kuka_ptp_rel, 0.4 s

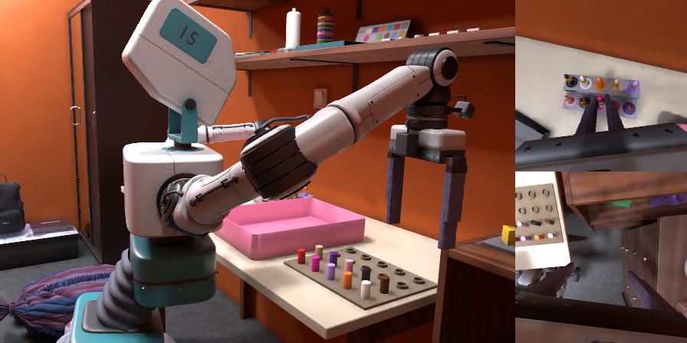R joints 156 64 -129 82 -68 115 -167, 389 -469 246, 0 0 -100, 0 -100 0, 128. L joints 129 73 -123 86 73 -73 53, 548 597 115, 43 37 -82, 65 -76 0, 18. Torso joints 215. Base. Camera -87 -1075 463, 30 94 -17, 95 -30 2

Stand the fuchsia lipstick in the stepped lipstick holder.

R: PTP_REL {A1 0.07, A2 0.04, A3 0.01, A4 0.09, A5 0.00, A6 0.03, A7 0.06}
L: PTP_REL {A1 -4.33, A2 0.18, A3 -0.88, A4 -0.82, A5 -2.52, A6 3.13, A7 5.05}
L: GRIP(0.0)
